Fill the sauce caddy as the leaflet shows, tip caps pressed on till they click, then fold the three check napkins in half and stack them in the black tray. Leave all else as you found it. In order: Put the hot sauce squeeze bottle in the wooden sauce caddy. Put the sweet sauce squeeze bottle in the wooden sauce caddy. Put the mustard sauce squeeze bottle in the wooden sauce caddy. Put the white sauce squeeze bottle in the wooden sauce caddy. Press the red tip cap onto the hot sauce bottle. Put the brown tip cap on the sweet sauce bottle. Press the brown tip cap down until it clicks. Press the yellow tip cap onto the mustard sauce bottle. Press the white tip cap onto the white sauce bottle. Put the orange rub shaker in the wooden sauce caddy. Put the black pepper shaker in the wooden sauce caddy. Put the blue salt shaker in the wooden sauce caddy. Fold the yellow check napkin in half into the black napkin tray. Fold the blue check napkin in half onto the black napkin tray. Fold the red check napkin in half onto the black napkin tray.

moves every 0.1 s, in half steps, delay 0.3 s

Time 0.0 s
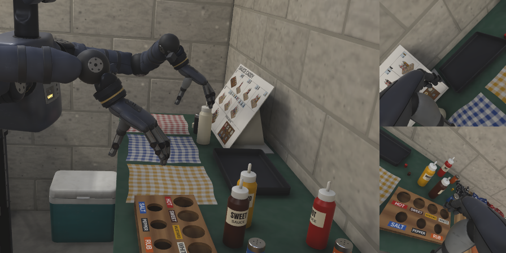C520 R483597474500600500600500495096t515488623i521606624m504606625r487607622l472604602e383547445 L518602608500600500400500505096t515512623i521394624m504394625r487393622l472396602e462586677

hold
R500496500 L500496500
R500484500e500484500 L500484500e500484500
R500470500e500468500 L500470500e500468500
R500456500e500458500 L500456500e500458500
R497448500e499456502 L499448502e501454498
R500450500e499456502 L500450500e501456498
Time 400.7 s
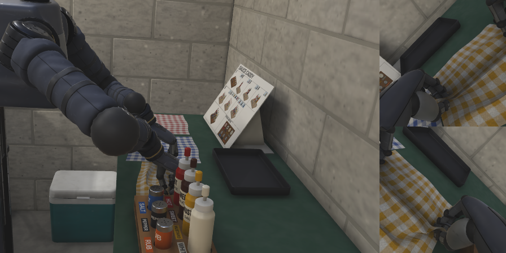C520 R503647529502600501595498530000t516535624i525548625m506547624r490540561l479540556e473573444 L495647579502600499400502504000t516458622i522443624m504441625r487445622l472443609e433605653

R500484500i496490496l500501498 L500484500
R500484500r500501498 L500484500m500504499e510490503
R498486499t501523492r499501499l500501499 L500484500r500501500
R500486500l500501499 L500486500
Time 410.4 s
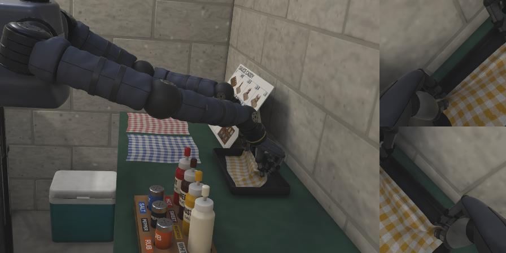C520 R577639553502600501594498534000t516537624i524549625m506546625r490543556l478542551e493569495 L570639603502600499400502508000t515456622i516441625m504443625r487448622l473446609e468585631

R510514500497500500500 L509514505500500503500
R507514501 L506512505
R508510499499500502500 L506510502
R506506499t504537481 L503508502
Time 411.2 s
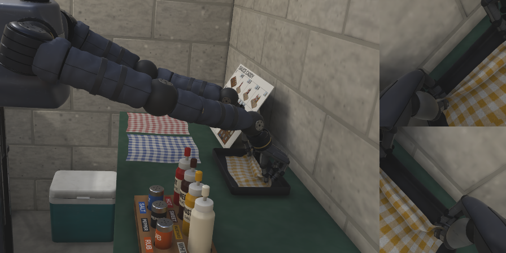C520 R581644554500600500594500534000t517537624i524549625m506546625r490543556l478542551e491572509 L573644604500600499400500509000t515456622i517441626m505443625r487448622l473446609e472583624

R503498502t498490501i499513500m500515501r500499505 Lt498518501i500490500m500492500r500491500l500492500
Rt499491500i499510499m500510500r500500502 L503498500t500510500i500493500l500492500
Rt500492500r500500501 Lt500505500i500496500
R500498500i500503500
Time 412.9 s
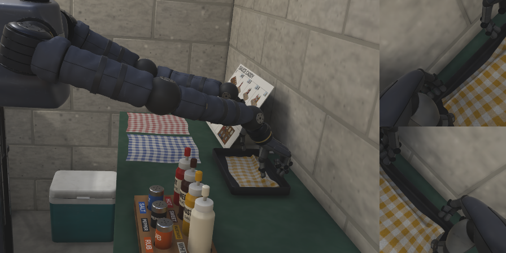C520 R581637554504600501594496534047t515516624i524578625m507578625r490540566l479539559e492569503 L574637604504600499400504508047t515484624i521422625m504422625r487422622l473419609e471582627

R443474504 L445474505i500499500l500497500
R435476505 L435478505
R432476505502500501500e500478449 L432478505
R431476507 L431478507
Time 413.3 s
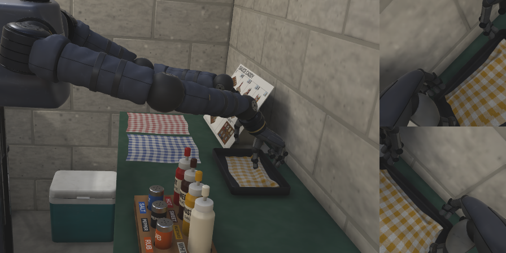C520 R574631554504600501594496533059t515510624i524584625m507584625r490540566l479539559e494564492 L567631604504600499400504508059t515490624i521416625m504416625r487415622l472415609e467583635

R431478507t500497500i500503500m500503500 L430478508t500504500i500496500m500496500r500496500l500496499
R433482514t500494500i500505500m500505500 L432482512t500505500i500495500m500495500r500495500
R434488522 L434486519
R435494530e500496497 L438492527l500498500
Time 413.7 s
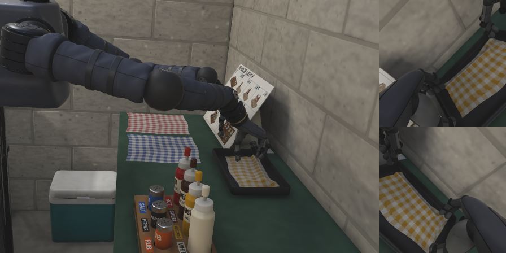C520 R560626555504600501594496533059t515510624i524584625m507584625r490540566l479539559e494560480 L553626605504600499400504508060t515491624i521416625m504416625r487415622l472413609e459586648

R439500536499502502500i500501500e503498512 L440498534500498503500
R441504540e504502521 L442502541
R441506543 L444506545500498500500
R440506544 L444506548500498500500e443484549
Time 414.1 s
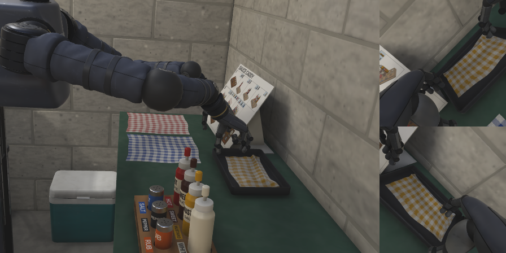C520 R546623560503600501594496533069t515504624i524589625m507589625r490540566l479539559e493559476 L539623610504600499400504508069t515495624i521411625m504411625r487410622l472408608e449588658

R440506544500502500500 L444506548
R441506545 L443506547
R443504544 L443506547499498502500
R441506543500502503500e502506540 L444506548
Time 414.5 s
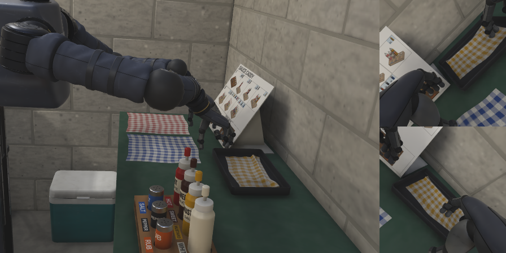C520 R533624569503600501595497532070t515504624i524589625m507589625r490540566l479539559e494560481 L526624620504600500400504506069t515496624i521411625m504411625r487410622l472410609e437586668

R441508543 L444508545
R442510541 L444510542500498503500
R443516539 L444514542
R445520538 L445520538
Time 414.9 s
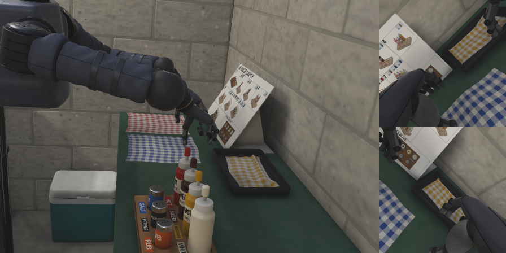C520 R521626579502600501595497531070t515504624i524589625m507589625r490540566l479539559e494562489 L514626630503600499400503505069t515496624i521411625m504411625r487410622l472410609e423581677

R447524535 L447524532
R452524528e493516538 L453526527
R459526523 L459526523
R464522520 L462524519
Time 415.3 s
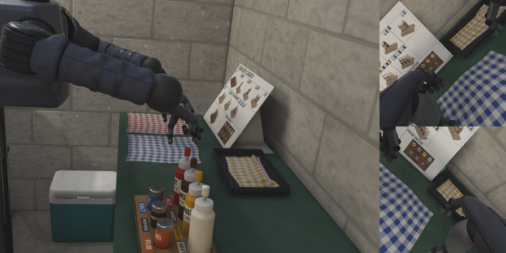C520 R508629587502600501595498531070t515504624i524589625m507589625r490540566l479539559e493566498 L502629638502600500400502505069t515496624i521411625m504411625r487410622l472410609e411573683

R468520518 L468520515
R472518516 L472516513
R478514515 L477514513
R484510510 L483512509
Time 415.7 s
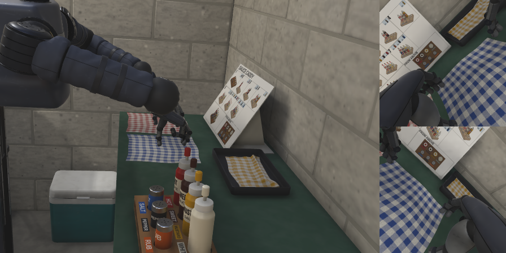C520 R500634592502600501595497531070t515504624i524589625m507589625r490540566l479539559e492570505 L493635643502600500400502505069t515496624i521411625m504411625r487410622l472410609e402566686

R488508506 L488508506
R493504502 L493504502
hold
L500500500
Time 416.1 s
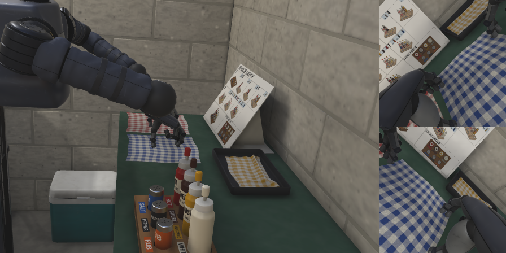C520 R495637595502600501595498531070t515504624i524589625m507589625r490540566l479539559e490573509 L489638646502600499400502505069t515496624i521411625m504411625r487410622l472410609e399562687

hold
R501500498500502500500t501502500i500499500m500499500 Lt500499500i500501500r500501500l500499500
R501506498 L501506498500498500500
R501512496500504500500t500501500 L504512498500496500500
R502518494500506500500 L506518499500494500500
R502520494500508500500 L506520499500492500500
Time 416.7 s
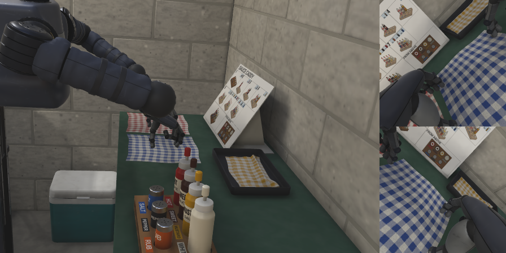C520 R495638595502600501595498530070t515504624i524589625m507589625r490540566l479539559e490574510 L488638646502600499400502505069t515495624i521411625m504411625r487410622l472410609e399562687

R501522496500508500500e496508505 L506522499500492500500
R501522496500506500500 L504522498500494500500
R501522496 L504522498
R500522497 L501522498
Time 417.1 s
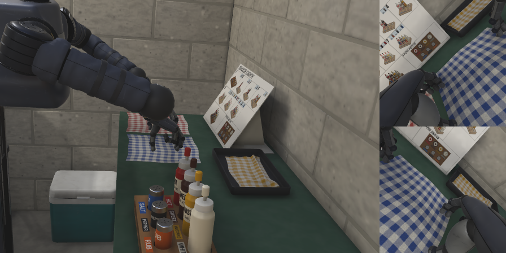C520 R495641594502600501597498526068t515505624i524588625m507588625r490540566l479539559e489576510 L489641646502600500400502500068t515495624i521412625m504411625r487411622l472409609e400565686

R500520500 L501518498
R500516500 L500516500
R500512500 L500514500
R498510499e493516499 L498510499
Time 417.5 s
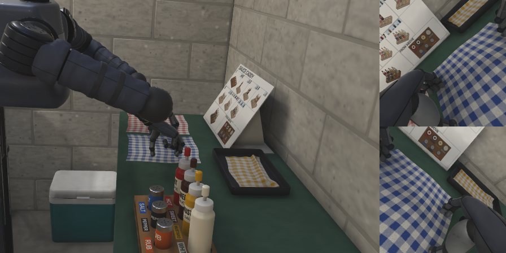C520 R495646594502600501597498523068t515505624i524588625m507588625r490540566l479539559e488578510 L490646645502600500400502498068t515495624i521412625m504411625r487411622l472409609e400569685

R500508500e491520495 L497512500
R500510500t500501500i500499500e491520495 L499512502t501498500r500503500l500503501
R503510500m500499500e494514498 L502512501t501494500i500503500m500502500r500506500l500506501
Rt501501500m499500500 Lt501497500m500503500r500502500l500503500
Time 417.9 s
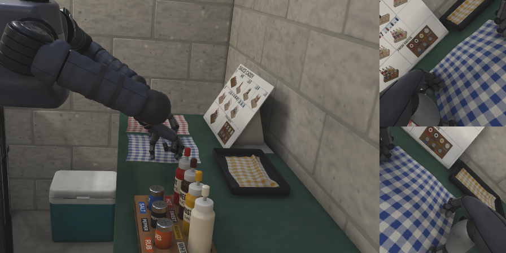C520 R495648594502600501597498524068t515505624i524588625m507588625r490540566l479539559e487580510 L490648645502600500400502498068t514495624i521412625m504411625r487411622l472409609e401571685

R506510499t501507500i500496500m500497500 L503512502t502489500i500504500r500503500l500503500
Rt501504500m500497500 L505512504t502478499i500508500m500506500r500503500l500502500
R508510499t501510500i500496500m500496500 L505512504t503466496i500514499m500509499
Rt502523499i499491500m500491499r500501498l500501498 L508512503t503460493i500516498m500511499r500503500l500502500
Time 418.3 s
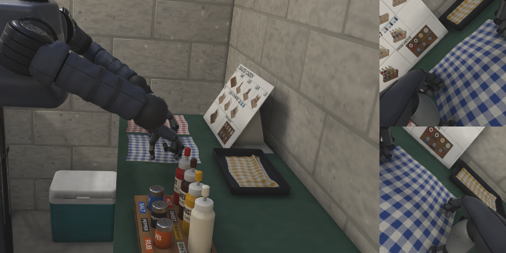C520 R495648594502600501597498524067t514506624i524587625m506588625r490540566l479539559e486583510 L490648645502600500400502498067t514495624i521414625m504412625r487415622l472414610e401571685

R510510500t503536494i499485498m500485497r500500497l501500497 L510512503t503465493i500512498m500509499r500505500l500505500
R514510501t504540492i499484498m500485497r500500497l501501497 L513510503t502481496i500506499m500506500r500507500
Rt501500500i501506500m500504501r500500502l500500502 Lt500503502i500500501m500501501r500504500l500504500
R508506499i501510502m500508503r500500502l500500502 L503508502t499517505i500493502
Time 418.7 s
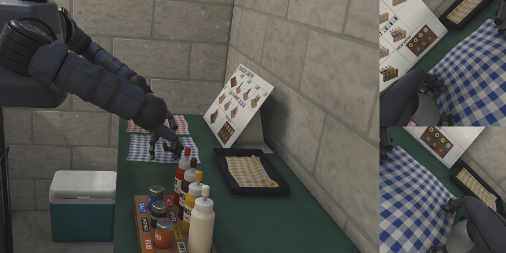C520 R495648594501600501597499524060t514507624i524581625m506582625r490540565l478539559e486583510 L490648645501600500400501498036t515476623i521428625m504421624r487418622l472416609e401572685

R504504498t499478504i501516502m500509502r500500502 Lt499526505i500486502m500493502r500496500l500497500
R504508498t499484502i500507501m500503501r500500501l500500501 L503508502t499518503i500489502m500497502r500501499l500501500
R503508500t498485502i500500501 L506510502t499519503i500488502m500494502r500499499l500499500
R503508500i500495500m500498500 L503510502t499517502m500497501r500501500l500501500
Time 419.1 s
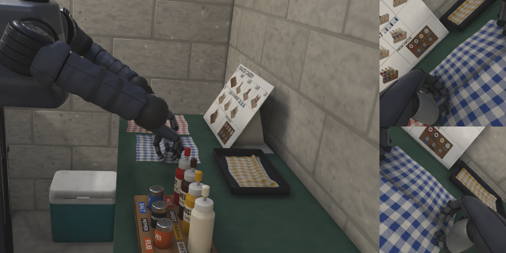C520 R497649594502600501597498524032t516528622i524575625m506576624r490540565l479539559e486583510 L492649645503600499400503498017t516464621i521435623m504428623r487424622l472422609e402572684

Rt498494502i500500499m500499500 Lt498517502
R498510499t498494501i500497499m500498500 L498512503t498517502m499498501
Rt498493501i500498500 L496512502t498517502i500499500
Lt498517501i500503499
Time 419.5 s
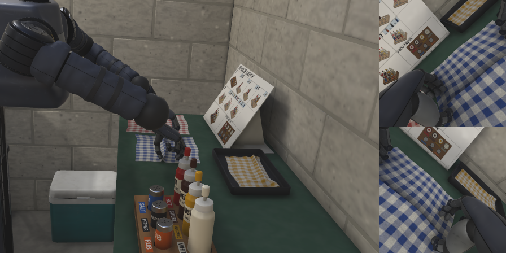C520 R498648594502600501597497523043t516521624i524579626m506579625r490540566l478539559e486582510 L493648646503600500400503498038t516476623i521421626m504424625r487423621l472421610e402573684

Rt498492501m500499500 Lt498518500i500504499
Rt498491501
Rt498490501 Lt498517500m501500500
hold
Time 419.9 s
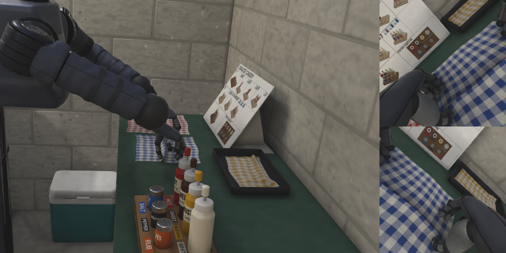C520 R498648595502600501597498523041t516521624i524576625m506577625r490540566l478539559e486582510 L494648645503600499400503498042t516479624i521421626m503422626r487423622l472421610e403573684

Rt498489501 Lt500500501i500502500m500502499r500505500l500506500
Rt498492501i500499500m500499500 Lt501490499i500505500m500504499
R498510496t499500500i500498500m500498500 L495514503t501480497i500510499m500507499
R500510497t499498500i500499500m500499500 Lt502471492i500514497m500509498r500503500l500502500
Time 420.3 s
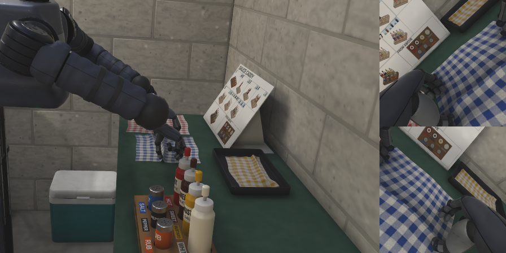C520 R499648595502600501597498523041t516520624i524576625m506576625r490540566l478539559e486582510 L494648646503600500400503498046t515484624i521424625m504422626r487423622l472421610e403573684

R503510500t500502500i500498500m500498500 L505512504t502472492i500512497m500508498r500504500l500503500
R506510499t499498501i500499500m500499500 L509510502t501485496i500506499m500507499r500505500l500505500
R507510498t500503500i500498500m500498500 Lt500500501i500500501m500503501r500503500l500503500
Rt500499500i500499500m500499500 L502506501t499512505i500494502m500499502r500499500l501500500
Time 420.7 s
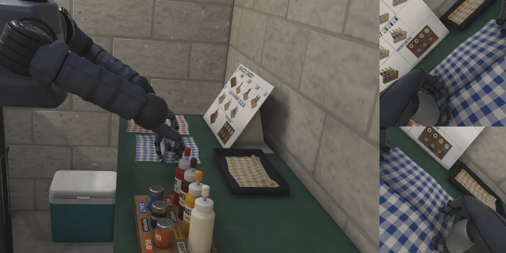C520 R498648595502600501597498524037t515522624i524575625m506575625r490540566l478539559e486582510 L493649646502600500400502498014t516463620i521437623m504430624r487429622l472427610e402573684

R507510498t500504500i500498500m500498500 Lt498519506i500490503m500496502r500497500l501497500
Rt501516497i499493499m500493498r500500498l501500498 L503508502t499517505m500497502r500498500l500498500
R508510499t499504500i500496500m500496500r500500501l501500500 L506508502t499513503i500492502m500497502
R510510497t500510498i500496499m500496499r500500499l500500499 L506510502t499510503i500494502m500499502r500502500l500502500
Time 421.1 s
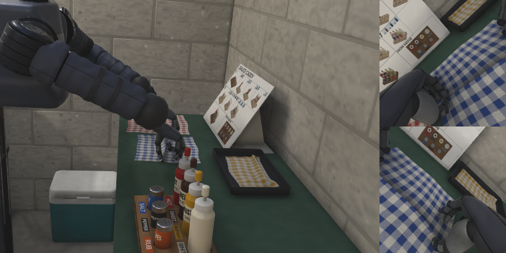C520 R499648595502600501597498524037t516520624i524573625m506573625r490540566l478539559e486582510 L494649646503600500400503498010t516462621i521439623m504434623r487432622l473430610e403574684

R511510499t500498500i501501500m500501501r500500501l500500501 Lt499510502
R511510499t500507499i500498500m500498500 L503512502t499507502i500498501m500500501r500502500
Rt499499501i500502501m500501501 L503512502t500499501i500502500m500501500r500506500l500506500
R510510497t499505500i499500500m500499500 L503512502t500491498i500506498m500502499r500506500
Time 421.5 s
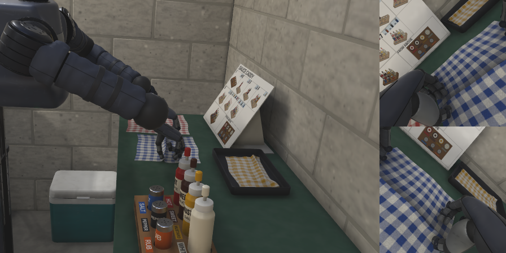C520 R499648595501600501597498524030t516523624i523567625m506568624r490540565l479539559e486582510 L495648646503600500400503498022t516470623i521432625m504433625r487431622l472430610e403574684

Rt501520495i499492498m500492497r500500498l500500498 Lt501487497i500508498m500504499r500505500l500505500
Rt499503500i500499500m500500501r500500501l501500500 Lt500490498i500505499m500503499r500503500
R508510499t500516497i500495499m500495499r500500499l500500499 Lt500495499i500500501m500501500l500502500
Rt499499501i501503501m500502501r500500501l500500501 L508512503t500498500r500502500l500502500
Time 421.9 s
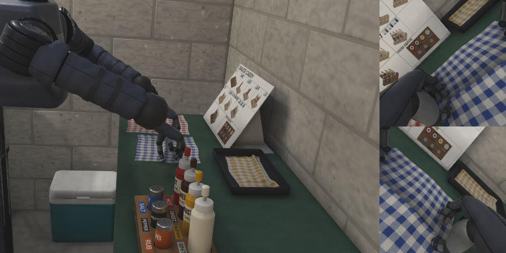C520 R500648595501600501597498524032t516520625i523568625m506567625r490540566l479539559e486582510 L495648646502600499400502498018t516469624i521437624m504435625r487437622l472435610e404574684

Rt501514497i500495499m500494498r500500499l500500499 Lt500499500
Rt500499500i500503501m500502501r500500501l500500501 Li500499500l500502500
R506510499i500503501 L500512503t499499500i500498500r500499500l500499500
R504508498i500505501m500505502 L499512502t499501500m500499500r500497500l500497500
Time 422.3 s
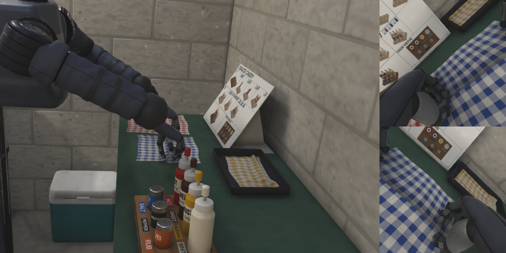C520 R500648595502600501597498524022t516526624i523564625m506563624r490540565l479539559e486582510 L495648646502600499400502498015t516468624i521439625m504437625r487440622l472438610e404574684

R500508497t499496501i500506501m500507501 L496512502t499508501i500492501m500492501r500491500l501492500
R497508498t499497501i500503500m500504500 L494512501t499504501i500497501m500497501r500494500l500494500
R494508498t499491501i500506500m500510500 L492510501t499514501i500489500m500491500r500490500l501490500
R491508498t498493501i500501500m500504500 L492510501t499510501i500494500m500497500r500498500l500498500
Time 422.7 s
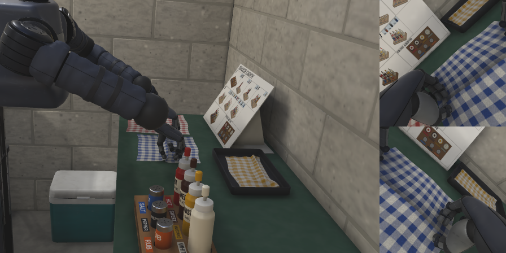C520 R500648595502600501597498524024t516527623i523567625m506565625r490540566l478539560e486582510 L495648646502600499400502498017t515468624i521436625m504436625r487438622l472436610e404574684

R490508497t498484501i500507500m500508500 L492510501t499520501i501487500m500490500r500492500l500492499
R490508497t498486502i500501500m500501500 L489510501t500517502i501493501m500495501r500499500l500498499
R490508497t498477501i500508500m500508500 L487510500t500527501i500485500m500487501r500491500l500490500
R487508497t498481501i500501500m500501500 L486510499t500522501i500498500m500493501r500498500l500497500
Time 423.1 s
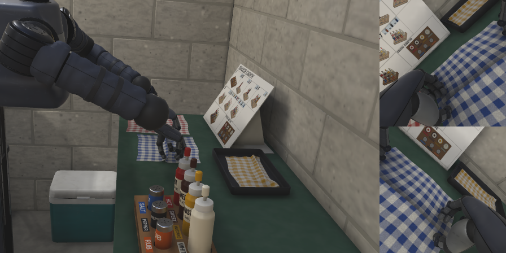C520 R499648595502600501597497523029t516528623i523572626m506573625r490540566l478539560e486583510 L494648646503600499400503498025t515470623i521430625m504430625r487430622l473428610e403573684

R487508497t499473500i500508500m500507500 L486512499t500530499i500495500m500487500r500491500l500494500
R487510497t499480500i500501500m500499500 L484512500i500501500m500492499r500495500l500496500
R487510497t500473498i500508500m500507500 L484512500t501529497i500495500m500491499r500491500l500491500
R484510498t500478498i500503500m500503500 L484512500t501526497i500494500m500497500r500492500l500492499
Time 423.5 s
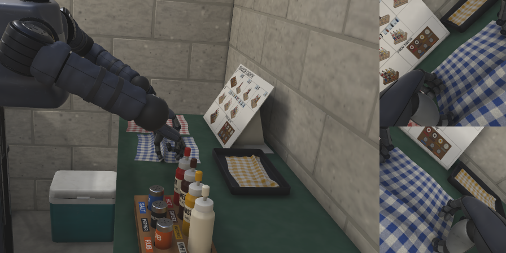C520 R498648594502600501597497523044t514519624i523578626m506578625r490540566l478539560e486583509 L493648646503600500400503498048t515482624i521419625m504418626r487423622l473421609e402573684

R484510498t500474496i500507500m500508500 L484512500t501523496i500494500m500500501
R487510497 L486510502l500497499
R491504498 L489506501t499484503i499508500m500505500r500506499l500505500
R496498499t500512503i500495500m500494500r500500499 L494502501t500461504i499516499m500511499
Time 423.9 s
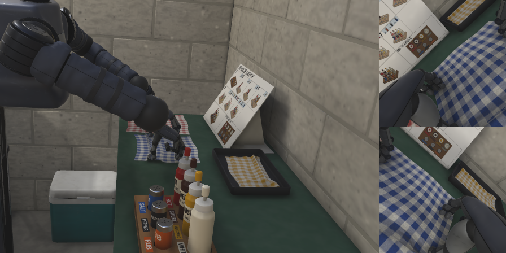C520 R497648594502600501597498523067t515502624i523584626m506584625r490540566l478539560e486583509 L492648645502600500400502498078t516505623i521413626m504409625r487412622l472411609e401572684

R500492500t501532504i500488499m500486499r500500497l501500498 L497496500t501449499i499521498m500515499
R502486501t502544501i499483499m500481497l501500497e507486501 L502488501t502453496i500516497m500510499r500502500l500502500
R502482501t500502500i500507500m500506501r500500499l501500500 L504484501t500510499i501484501m500495501r500493500l500495500
R500480500t500493499i501508500m500509501r500500502l500500502 L502482501t499518502i501488502m500499501r500502501l500498501
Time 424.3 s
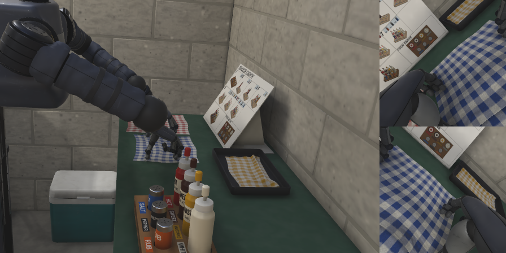C520 R495648594502600501597498524076t514494623i523585626m506585625r490540566l478539559e486584509 L489648645502600500400502498063t515497625i520424625m504414625r487417621l473415609e400571685

R504484498i501508500l500500502 L500484500t499522502i500487501m500497501r500499500l500499500
R508490499t500499500i500499500m500498500 L504488501t499503500i500501500m500504500r500505500l500505500
R511494499t500506500i500497500 L512494501
R513496500t500503500i500499500m500499500 L512498501t500498500
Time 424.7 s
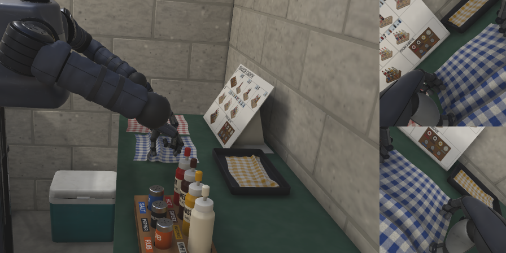C520 R495644594502600501597498524059t515510625i524584625m506584625r490540565l479539559e487581509 L490645646502600500400502498053t515485624i521419626m504416625r487416622l472412609e400569685

Rt500506500i500497500m500498500 L507498501
R503500500t501516498i499492500m500492499r500500498l500500498
R500500500t500501500i500499500m500499500r500500501l500500501 L500500500
Rt499495500i500501500r500500501l500500501
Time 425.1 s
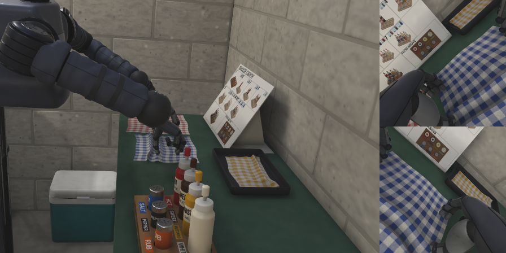C520 R498643594502600501597498523054t515513624i524582625m506582625r490540566l479539559e487580509 L492644646502600500400502498052t515487624i521420626m504419625r487419622l472417609e401569685

Rl500500501
Rt500496500
Rt500502500i500498500m500499500 Lt500499500i500502500m500502500r500502500l500502500
R500500500499500502500t500505500i500495500m500495500 Lt500496500i500505500m500505500r500505500l500505500
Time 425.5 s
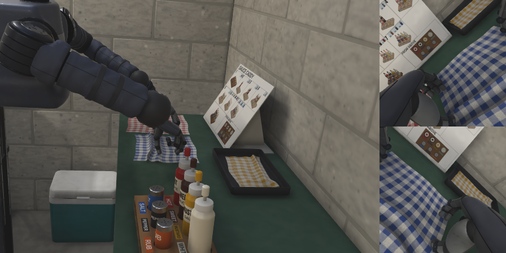C520 R498643594502600501597498524049t515516624i524580626m506580625r490540566l479539560e487580509 L492644646502600500400502498052t515487625i521420626m504419625r487419622l472417609e401569685

R500500500499500504500t500507500i500493500m500494500 L500500500499500504500t500494500i500507500m500506500r500507500l500507500
R504502501498500506500t500501500i500496500 L504502501499500507500t500489500m500510500r500507500
R510504500498500506500t501511498i500495499m500496499r500500499l500500499 L512504501499500507500t500495500i500506500m500506500r500506500l500506500
R512504501499500507500t500504500i500495500m500496500r499500500l501500500 L513506500501500506500t500496500i500506500m500505500r500505500l500506500
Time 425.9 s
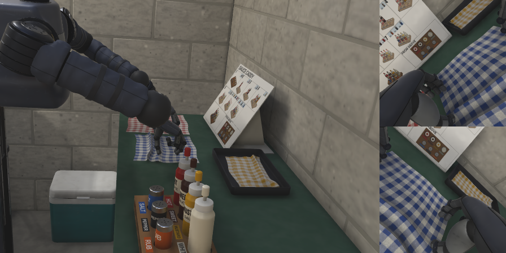C520 R498643594501600500597499524045t515517624i524577626m506577625r490540566l479539560e487580509 L492644646502600499400502498046t515484625i521423626m504423625r487422622l472421609e401569685

R513506500499500507500i500495500m500496500 L513506500501500506500t500496500i500506500m500505500r500505500l500505500
R510510500499500504500t500501501i500496500m500496501 L509508502501500506500i500505500r500505500l500505500
R504512501t500503500i500496500m500496500 L506510499t500498500i500502500m500501500r500504500
R500514500t500504500m500496500 L503512500t501491498i500506498m500502499r500507500l501507500
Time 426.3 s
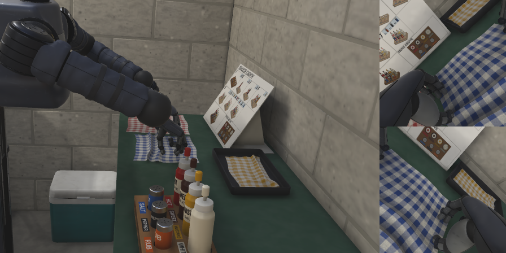C520 R500644594496600499597504523031t515524624i524570625m506571625r490540566l479539559e488580509 L494645646497600499400497498031t515477625i521431626m504431625r487430622l472428609e404571685

R500514500t500508498i500496499m500496499r501500499l500500499 L500514500t500498500i500500499m500501500r501500500l501500500
R500512500t500499500i500499500m500499500r501500500l500500499 L498512499i500499500r500498500
R500510500t500502500i500498500m500499500 L500510500t499505501i500495501m500497501r500495500l500495500e503498500
R498506499i500499500l500500501 L497506500m500497500r500496500l500496500
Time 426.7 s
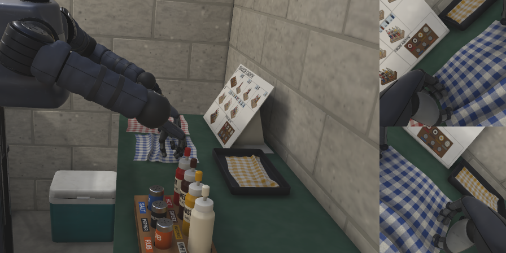C520 R500647594495600499597505523024t515527624i524566625m506566625r490540566l479539560e487581509 L495647646495600499400495498019t516470624i521437625m504434625r487437622l472435609e405574684

R494504498t500499500i500502500m500501500 L494506501t500502500r500499500l500499500
R493502499t500494500i500506500m500506500 L493506499t500504500i500492501m500493501r500496500l500496500
R493502499t500497500i500502500m500502500 L493506499t500501500i500495501m500496501r500499500l500499500
R493502499t500492500i500508500m500507500 L491506498t500506500i500489500m500490500r500494500l500494500
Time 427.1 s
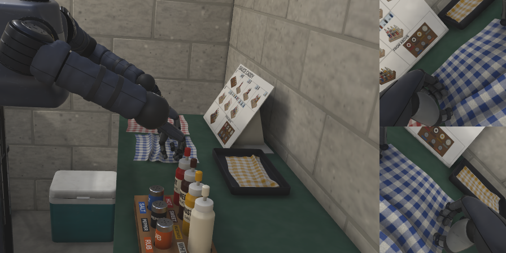C520 R500648594495600499597505523020t515530624i524565625m506565625r491540566l479539559e486582509 L495648646495600500400495498024t515474625i521435625m504434625r487432622l473430609e406574684

R493502499t500497500i500504500m500502500 L491506498t500501500i500493501m500495501r500499500l500499500
R493502499t500492500i500510500m500508500 L491506498t500508500i500486500m500488500r500493500l500493500
R494502498t500497500i500506500m500503500 L493506499t500502500i501491501m500494501r500499500l500499500
R496502499t500492501i500512500m500509501 L493506499t500508500i501485500m500487500r500492500l500493500
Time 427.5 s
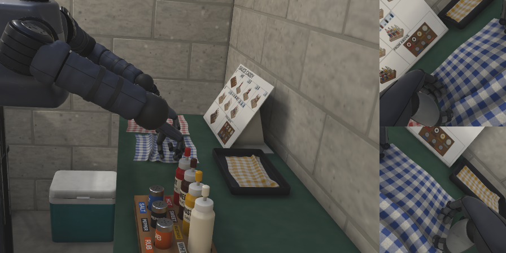C520 R499648594495600499597505523033t515523624i523571625m506571625r491540566l479539560e486582509 L493648646495600500400495498034t515477625i521429625m504428625r487428622l473426609e405573684

R496502499i501511500m500508501 L494506498i501486500l500494500
R497504500500500497500t500495500m500508500 L496508499500500500500i501487499m500491500l500495500
R500506500501500496500e502498504 L500508500499500494500
R502506501502500494500i500497500m501505500 L503510500501500493500
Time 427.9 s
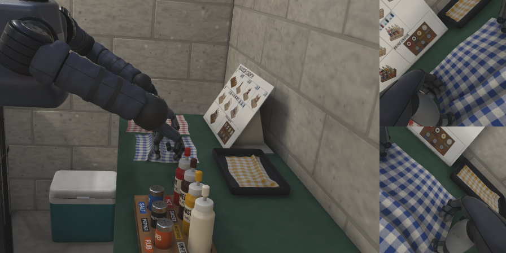C520 R497648594495600499597505523048t515516624i523581625m506577625r491540566l479539560e486583509 L491648646496600500400496498048t515483625i521421625m504419625r487422622l472420609e404572684

R502508501502500494500i500496500m501504501 L501510498499500494500i500495500m500494501
R502508501502500494500t500503500i500499500m500502501 L500510500498500496500t501492499i499505501m500499501r500502500l500501500
R503508500501500496500t501509499i500498500m500497500r500500499l500500498 L499512502500500497500t502483498i499512501m500505500
R503510500500500497500t501515499i499495500m499493499r500500497l501500497 L499512502500500497500t503471495i499518500m500509500
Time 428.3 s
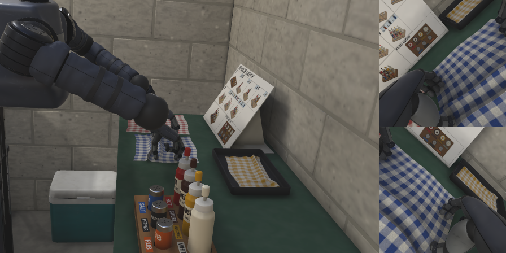C520 R496648594500600500597500523055t515513624i524585625m506582624r491540566l479539560e486582509 L491648646500600500400500498060t514488625i522410624m504415624r487419622l472417609e402572685

Rt502518498i499493500m500491499 Lt504462490i500519498m500511498
Rt501498501i500499501m500501501r499500501l500500501 Lt504469492m500509499r500502500l500503500
Lt501492498m500509499r500507500l500508500
Rt502497501i501502500r500500502 Lt499508504i500503500m500505500r500509500l500509500
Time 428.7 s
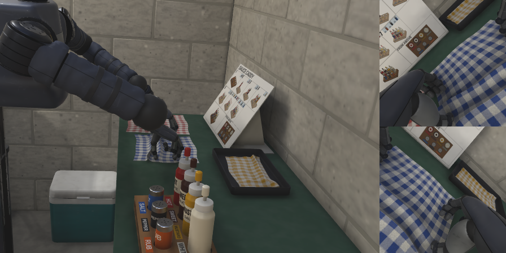C520 R495648594502600501597498524048t514516624i523580625m506578624r491540564l479539558e486583509 L490648646502600500400502498036t514473623i520424625m504419625r487421622l472418609e402571685

Rt502499500m500501500 Lt499511506i500500501m500503501r500508500l500507500
Rt502500500 Lt499510504i500499501l500504500
Rt502501500 Lt499507503i500499501r500503500
Lt499507502l500502500
